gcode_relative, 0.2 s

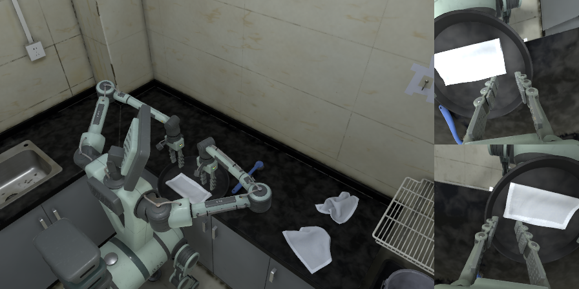R 436 -108 815, 0 0 -100, 4 100 0, 40. L 444 106 814, 0 0 -100, 4 100 0, 40. Camera -326 -827 2027, 56 48 -68, 65 -76 -1

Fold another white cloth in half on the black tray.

T1 G91 G1 X2.7 Y-20.8 Z4.3 A0.0 B0.0 C7.5 S40.3
T2 G91 G1 X1.6 Y27.9 Z4.2 A0.0 B0.0 C2.0 S40.3
